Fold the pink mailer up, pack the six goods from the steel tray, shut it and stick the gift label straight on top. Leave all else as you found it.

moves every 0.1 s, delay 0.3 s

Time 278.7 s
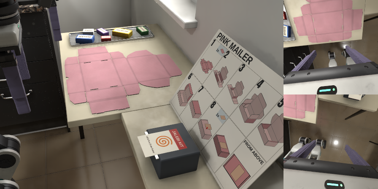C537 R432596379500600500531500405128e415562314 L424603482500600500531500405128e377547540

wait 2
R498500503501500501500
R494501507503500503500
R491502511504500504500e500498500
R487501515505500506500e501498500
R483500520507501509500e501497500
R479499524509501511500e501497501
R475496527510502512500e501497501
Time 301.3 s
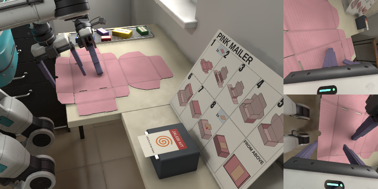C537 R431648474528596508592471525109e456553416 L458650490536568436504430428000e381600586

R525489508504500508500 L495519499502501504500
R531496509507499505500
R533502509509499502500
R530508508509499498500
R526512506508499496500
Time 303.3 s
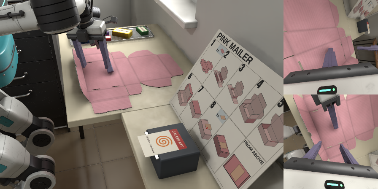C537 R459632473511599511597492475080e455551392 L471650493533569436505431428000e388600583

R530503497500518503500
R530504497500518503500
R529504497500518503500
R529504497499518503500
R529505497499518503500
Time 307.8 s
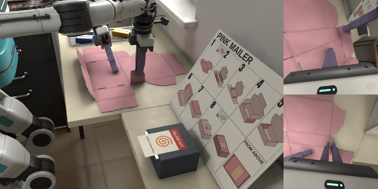C537 R498642476493600499528501404012e458564416 L474650494534568435505430429000e390600581

hold
hold
R502502500
hold
hold
R502502500500500501497
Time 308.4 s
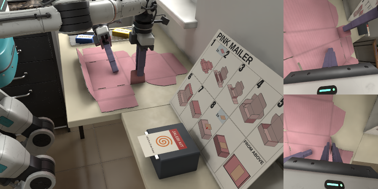C537 R499642476494600498528500404012e458564418 L474650494534568436505430428000e390600581

R502502501500500501507
R502502501
hold
R501502500500500500497
R501502500500500500497
hold
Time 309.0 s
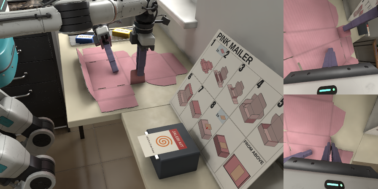C537 R499642476493600498528500404008e458564419 L474650494534568436505430428000e390600581

hold
hold
R503502499499500500497
R502502499
hold
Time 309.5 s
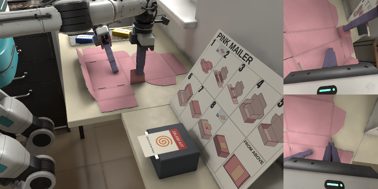C537 R499642476493600499528501404003e458564419 L474650494534568435505430429000e390600581

R502502499500501500507
hold
R502501498499501499507
R497498496500501494500
R491494494502501489500
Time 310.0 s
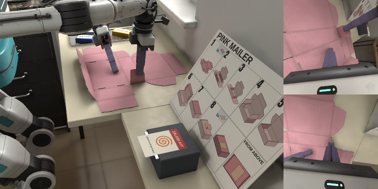C537 R498642476493600499529501404002e458564418 L474650494534568435505430429000e390600581

R484493493503501487500e499476464
R480493493503500486507
R476496493504499485500
R474500493504499485500
R472505493504499486500
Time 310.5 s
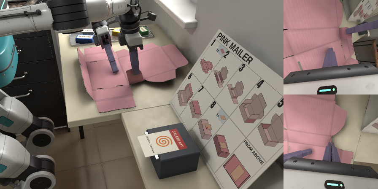C537 R494640474514599504527500404003e458557406 L474650494534568435505430429000e390600581

R473511494503498487507
R475518494503498488500
R479521495503499490500e502508504
R483523496501498495500
R488522498500498499500
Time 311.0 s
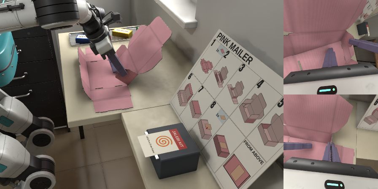C537 R483639471547587513527500404004e455550394 L474650494534568435504430429000e390600581

R492522499499499502500
R497521500
R499517501
hold
hold
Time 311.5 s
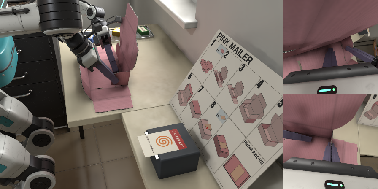C537 R477646469556581516527500404003e456555395 L474650494534568436504430428000e390600581

hold
R502511501500499501490
R501516500
R501519500500500501500
R501518501500500500500 L498516502
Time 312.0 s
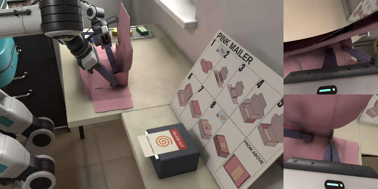C537 R476648469555582516527500404003e457556395 L474650494534568436504430428000e390600581

R501516501 L495503507506499502500
L491489514509499501500
R501516500 L489484524509499500500
L491484530507499499500
L490491539508499499500
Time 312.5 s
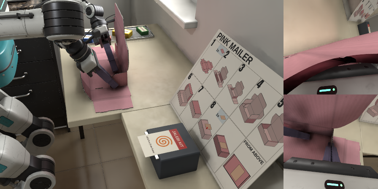C537 R476651469556581516527500404002e457559396 L473650495534572439505434425000e390599581

L489494547509499499500
L489495549509499499500e474482517
L488495549508499499500e473482515
L488495549508499499500
L490495548509499499500
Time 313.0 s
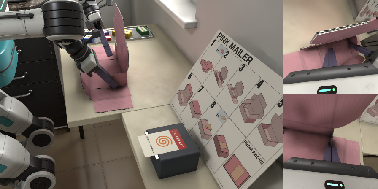C537 R476651469556581516527500404002e457559396 L466642516538579452505447416000e381590590

L497497540507499500500
L506500531504500500500
L521504524502500500500
L532507519
L533508510
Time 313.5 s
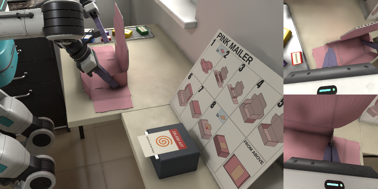C537 R476651469556581516527500404002e457559396 L462639541541584465506459409000e366583597

L527507502
L520508486
L511509474501499500500e517501493
L491507478502499501500
L473502487503499502500
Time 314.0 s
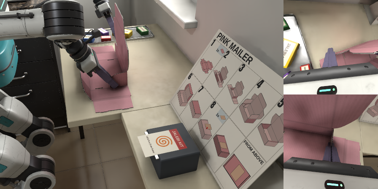C537 R476651469557581516527500404002e457558396 L476642546541584465506460409000e376585594

L469502484503498504500
L475502474504498505500
L485502466504499506500
L494502464504499506500
L505502466504499505500
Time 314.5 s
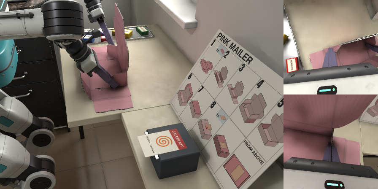C537 R476651469557581516527500404002e457559396 L466643534539587471510465407000e376585594

L514501469504499505500
L523501477503499504500
L527501485503499503500e530496478
L520502493502499503500e521494484
R501515500 L510498497501500502500
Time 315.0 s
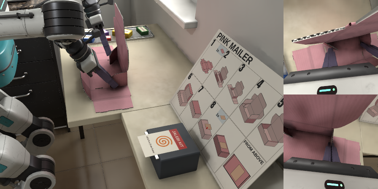C537 R476651469557581516527500404002e457559396 L467643516531593480515474405000e392585585

R500509500e501501501 L494483500501504502500
R500502500e500496500 L478468500501508503500
R500501500e500497499 L467471502501509504500
L463480505501509505500
L456489510501510506500
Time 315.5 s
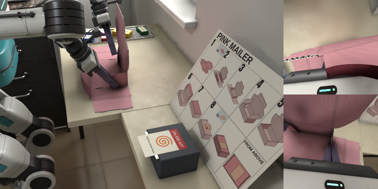C537 R476651469556581516527500404002e457558396 L470638513525595482513478403000e402582578

L449497513501511506500
L445501515501511506500
L446502515501511507500
R499508500 L455507513501510507500
R499515500 L465515512501509506500
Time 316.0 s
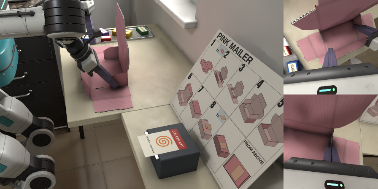C537 R476650469556581516527500404002e457557396 L446630517513597481496481402000e392577587

R499516500 L475530511501509506500
L487539511501510505500
R499516500 L510527512502514502500
L531509513502517499500
L539501505501518497500e525497489
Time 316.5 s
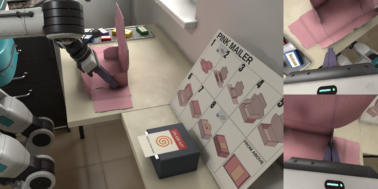C537 R476651469557581516527500404002e457558396 L426639524500598482480482404000e379579593

L538501495501518496500
L532501482502518496500
L525501473502517496500
L514501466502518496500
L503501464501518496500
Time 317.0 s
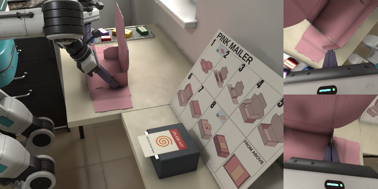C537 R476651469557581516527500404002e457558396 L442644526498599485449486415000e388581589

L493501469501518497500
L488501477501518497500
L491500486502518497500
L495498494502517497500
L502484501504515496500
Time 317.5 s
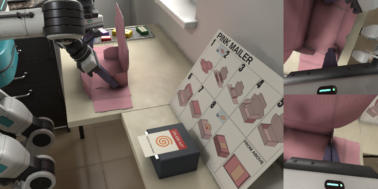C537 R476651469557581516527500404002e457558396 L444644508499599489422493438000e402582578

L509469505506513495540
L510468508506511495540
L506475513505509495540e498479504
L501484522505509495540e489484512
L497491527505509496540
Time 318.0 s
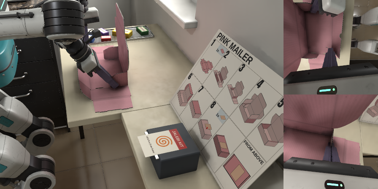C537 R476651469557581516527500404002e457558396 L444634507506600497407505463000e405577576

L498496519503505497540
L501500506502502499540
L502502500501500501540
L501502500500500501539
hold
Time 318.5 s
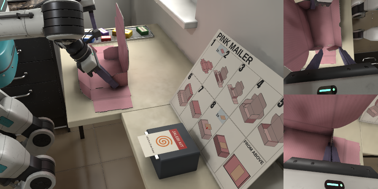C537 R476651469557581516527500404002e457558396 L444627517515599503404515477080e400571581

hold
L502524500
L505543501500501500500
L516530504
L525508506
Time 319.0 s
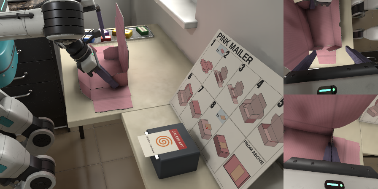C537 R476651469557581516527500404002e457558396 L444628517514599503404515478128e400571581

L519507504
L509516502500500500486
L505515501
L507516502
L507516502
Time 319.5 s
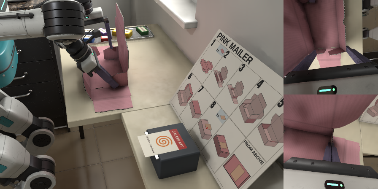C537 R476651469557581516527500404002e457558396 L451640518514599503403514479127e401577580

hold
hold
hold
hold
R502503501500500501500
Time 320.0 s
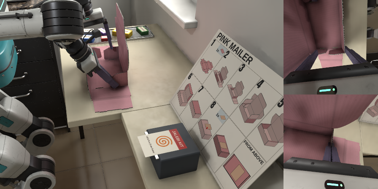C537 R476651469557581516527500404002e457559396 L453640519519598505404519478114e401578579

hold
hold
R502503501
R502502501
L499515501
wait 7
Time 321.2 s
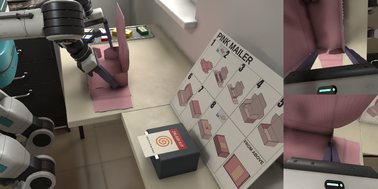C537 R476650469556581516527500404002e457558396 L453640519519598505404520479114e401578579

R501502501500500500538 L499515501498501506497
hold
L500515501
L500515501498500506507
L499514501498500506500
R502502499
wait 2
R500501502500500502500
R495500506500500506500 L498514501
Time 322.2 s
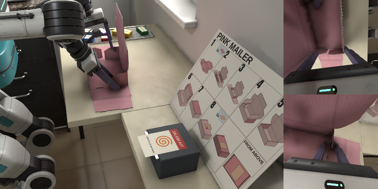C537 R476650469556581516527500404040e457559396 L454641519519598505404520479111e401578579

R492496511501501508500
R493489512502502509500
R495486514502501511500
R498491519503499513500
R502496524505497514500 L498514500
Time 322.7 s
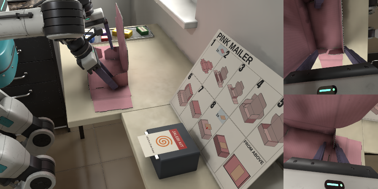C537 R474649471551585516526503404040e457557396 L454641519519598505404520479111e401578579

R507498527506496515500
R514498522506496514500e501505500
R518499517505497510500
R517500512504499505500
R513501507
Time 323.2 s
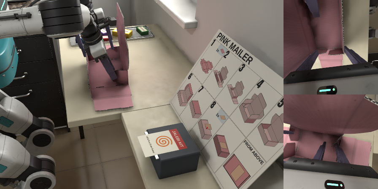C537 R474645481528593523526516405040e457556395 L454641519520598505404520479111e401578579

R505495499500500501500 L496511501
R492481488498500503500 L496504501
R483472480497500505460 L496499501
R479474477497500505500 L497499500
R476481477497500505500e493488480
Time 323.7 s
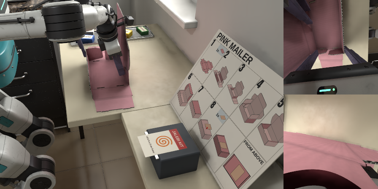C537 R480643486517594529526524406040e457558396 L454641519519598505404520479111e401578579

R472490474497500506500e492490479
R468496471497500507500e491493476
R465500469497500507500
R464501468496500506500 L499504500
R465501470496500506500 L499511500
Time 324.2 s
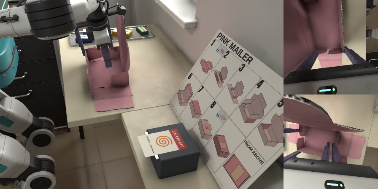C537 R468631474509597524524522405000e453551384 L454640519515599503403515479111e402577579

R471504473497500506500 L499516500
R481512478497500506500 L499516500
R491522483497500506500
R501533488497500506500e502513498
R512533492497500505500
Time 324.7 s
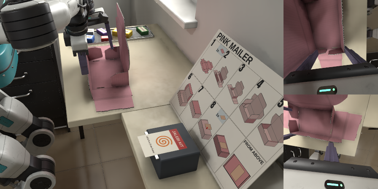C537 R449631458498598520521519404000e448551371 L454640519517598504404517479111e401578579

R527518499497500502500
R536505506498500499500
R535501516499500498500 L498514500
R529501525499500498500
R519501533498500498500e513496537
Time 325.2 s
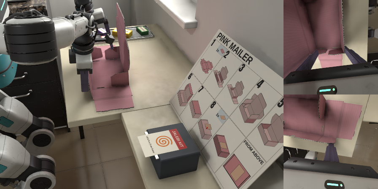C537 R452644452490598514520516403000e449558370 L454641519519598505404519479111e401578579

R507501537e511495538
R496500535499500498500
R487500529499500497500
R480501522
R479501514499500499500
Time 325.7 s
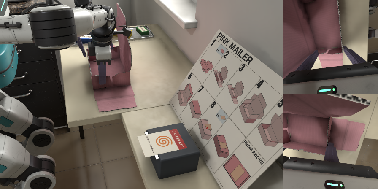C537 R464644465492599511520513403000e455557387 L454641519519598505404520479111e401578579

R486501507499500499500
R494494502500500499500
R502478497503500501500
R508467492505500502500e494488476
R514473486506500502500e492491470
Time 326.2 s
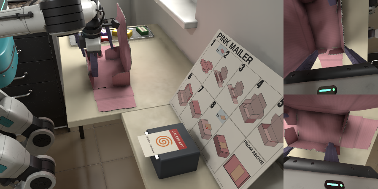C537 R455644476496600509521510403000e457555398 L454641519519598505404520479112e401578579

R518484479505500501500
R522493471505500501500
R524498465506500502500
R525500461506500502500
R525501460506500501500
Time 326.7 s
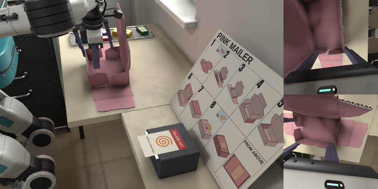C537 R460631470496598518521518404000e453551385 L454641519519598505404520479111e401578579

R523503460505500501500e481509466
R520504461505500502500
R516506462505500501500
R512511464505500501500 L497514501
R509517470505500501500 L497514503
